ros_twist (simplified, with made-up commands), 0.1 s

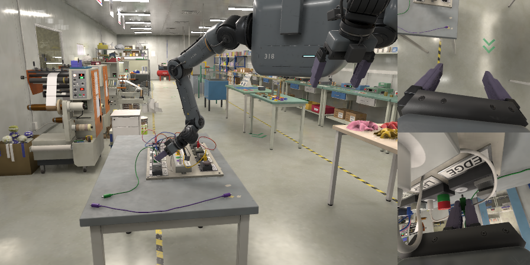R 12 -663 904, 30 -73 -61, 93 37 1, 13. L 307 182 1352, -41 -29 -87, -57 82 0, 94. Base. Camera 1130 310 1408, -81 -53 -24, -55 84 1

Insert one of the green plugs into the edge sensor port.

right_twist: {linear: {x: 0.002, y: 0.003, z: -0.035}, angular: {x: -0.04, y: -0.02, z: 0.00}}
right_gripper: {position: 0.000}
left_twist: {linear: {x: 0.000, y: 0.000, z: 0.000}, angular: {x: 0.00, y: 0.00, z: 0.00}}
left_gripper: {position: 0.094}
cmd_vel: {linear: {x: 0.000, y: 0.000}, angular: {z: 0.00}}
